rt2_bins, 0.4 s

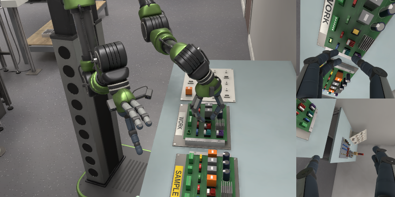R 460 -583 258, 67 -62 -41, 30 -28 91, 126, tips 0 -75 146, 12 74 147, -12 74 147. L 545 -237 95, 0 -11 -99, 86 51 -6, 27, tips 0 23 145, 12 -25 147, -12 -16 145. Base. Camera 767 -1145 787, -37 75 -54, 92 39 -8

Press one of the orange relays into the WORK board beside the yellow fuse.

0 128 128 128 128 128 128 0 128 128 128 128 128 128 128 128 128 92 192 126 133 128 107 190 128 128 128 128 130 128 128 127 128 128 128 128
